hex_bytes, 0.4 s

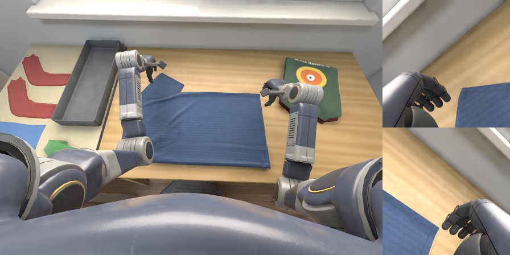R 336 594 417, 1 100 8, 5 -8 100, 53, tips 15 13 125, 21 81 125, 4 82 126, -13 82 122, -27 83 109. L -185 591 546, 0 100 7, -6 7 -100, 55, tips 15 -12 124, 21 -81 125, 4 -81 126, -13 -82 122, -27 -84 109. Base. Head 3 66. Camera 691, 0 91 41, 100 0 0

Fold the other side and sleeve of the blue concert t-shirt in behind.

80094A93D8618027FF72C80080080080080080080080080080080080080080080087E6209557A4802808734800800800801810800800810801800800800800800800800800800800800
